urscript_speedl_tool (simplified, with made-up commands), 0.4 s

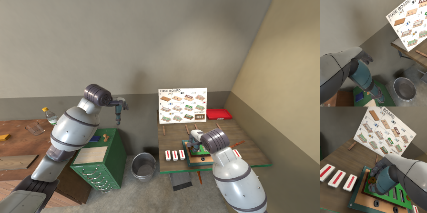R 209 606 382, 0 100 -1, 4 1 100, 26, tips 21 35 154, 34 81 155, 9 82 154. L -251 474 531, 0 100 0, -8 0 -100, 119, tips 21 13 152, 30 -130 154, 6 -130 154. Base. Camera 684, 0 61 80, 100 0 0

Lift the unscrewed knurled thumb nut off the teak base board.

right: speedl(in_tool([0.004, -0.002, 0.000, 0.00, 0.00, 0.00]), a=5)
right: rq_move(199)
right: set_thumb([0.000, 0.000, 0.000])
right: set_index([0.000, 0.000, 0.000])
right: set_middle([0.000, 0.000, 0.000])
left: speedl(in_tool([0.000, 0.000, 0.000, 0.00, 0.00, 0.00]), a=5)
left: rq_move(0)
left: set_thumb([0.000, 0.000, 0.000])
left: set_index([0.000, 0.000, 0.000])
left: set_middle([0.000, 0.000, 0.000])
set_base([0.000, 0.000, 0.000])
